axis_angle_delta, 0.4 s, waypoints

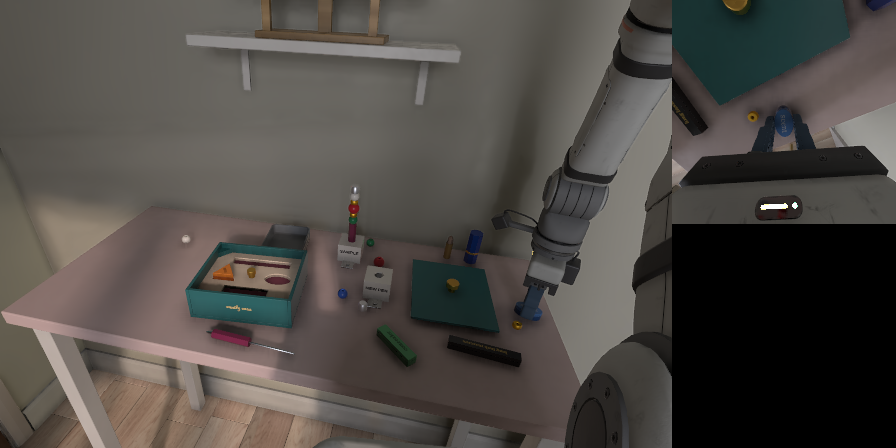R 504 -152 20, 0 0 -100, 88 -47 0, 26. Base. Camera -28 170 468, 86 5 -50, 8 -100 4

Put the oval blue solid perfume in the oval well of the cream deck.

position: -0.1 1.7 3.1; rotation: 0.05 0.17 0.98 0.5; gripper: 2.4
base: 0.0 0.0 0.0
